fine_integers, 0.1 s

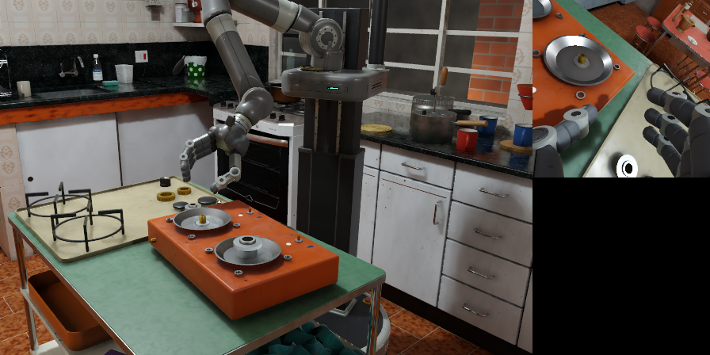R 629 -84 143, 79 -14 -60, 11 -93 36, 64, tips 0 -45 176, 30 42 178, 0 43 178, -30 44 178. Base. Camera 1651 640 545, -84 -44 -31, -47 88 1
62851,-8422,14337,25565,3704,12201,6404,0,-4477,17575,3034,4237,17780,0,4258,17771,-3034,4370,17798,0,0,0

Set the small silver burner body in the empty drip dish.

59707,-12562,12922,25496,3311,11934,6452,0,-4587,17575,3034,4273,17784,0,4240,17756,-3034,4278,17823,0,0,0
